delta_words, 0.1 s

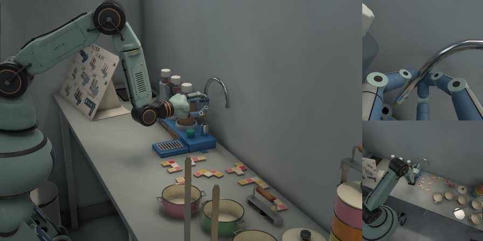R 93 593 1592, 86 -2 51, 50 -16 -85, 6, tips 0 -17 146, 2 7 144, -8 5 142. Base. Camera 777, 0 39 92, 100 -1 0

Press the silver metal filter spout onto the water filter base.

R left 1 down 14 away 1 tipaway 2 ccw 1 tipleft 1 open 12t500525485i476480476m522486481 B500500500
